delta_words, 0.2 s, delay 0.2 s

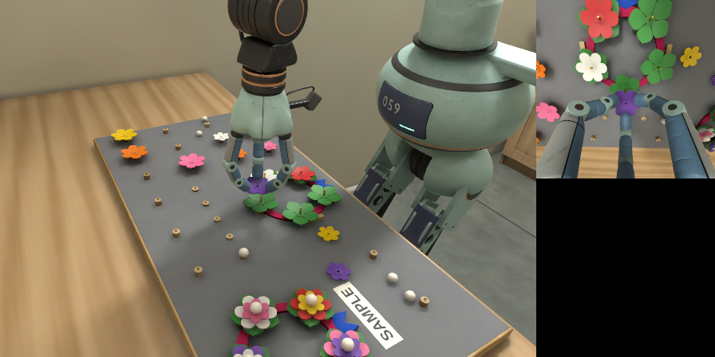R 4 358 526, -1 100 0, 3 0 -100, 26, tips 0 -19 147, 19 11 147, -19 11 147. Base. Camera 437, 3 56 83, 100 -5 0

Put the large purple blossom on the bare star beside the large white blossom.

R right 7 down 18 away 6 close 15t500505498i495496498m505497498 B500500500
